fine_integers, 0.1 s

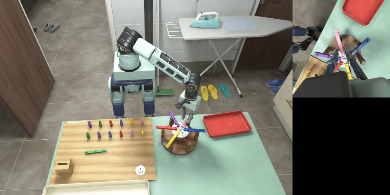R 437 320 149, -2 1 -100, 65 76 -1, 26. Base. Camera 1163 82 1131, -67 1 -74, 4 100 -2
43713,31992,14898,-10773,-29293,-10,2604,0,0,0

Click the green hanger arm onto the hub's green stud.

44406,28550,17998,-11418,-29067,117,2905,-3,9,0
